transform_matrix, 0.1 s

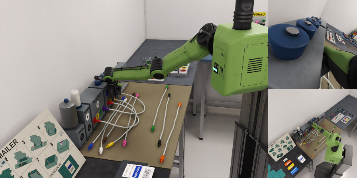R 445 -640 920, 12 0 -99, -53 -84 -7, 7, tips 12 38 123, 23 60 126, 4 58 126, -10 42 57. Base. Camera 648 904 1720, -19 -88 -43, -97 24 -6
matrix: 0.836 -0.535 0.123 0.445 -0.539 -0.842 0.001 -0.640 0.103 -0.067 -0.992 0.920; gripper: 0.007; thumb: 0.012 0.038 0.123; index: 0.023 0.060 0.126; middle: 0.004 0.058 0.126; ring: -0.010 0.042 0.057
base: 0.000 0.000 0.000

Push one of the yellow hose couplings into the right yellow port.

matrix: 0.838 -0.536 0.106 0.445 -0.539 -0.842 0.004 -0.641 0.087 -0.061 -0.994 0.921; gripper: 0.020; thumb: 0.015 0.027 0.124; index: 0.024 0.067 0.125; middle: 0.006 0.067 0.126; ring: -0.010 0.040 0.064
base: 0.000 0.000 0.003
